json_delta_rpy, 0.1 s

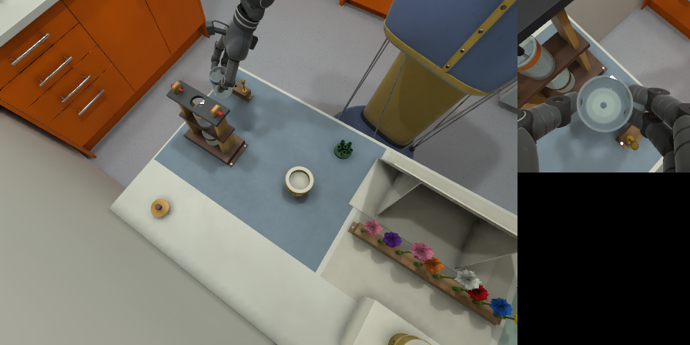R 655 -375 185, 44 -22 -87, -54 -84 -6, 51, tips 0 -37 176, 15 36 178, -15 36 178. Base. Camera 885 101 782, -18 -27 -94, -76 65 -4

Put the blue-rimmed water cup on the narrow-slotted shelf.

{"arm": {"position": {"x": 2.2, "y": 5.6, "z": 22.7}, "rotation": {"roll": -0.2, "pitch": -0.2, "yaw": 2.3}, "grip": 0.24}}
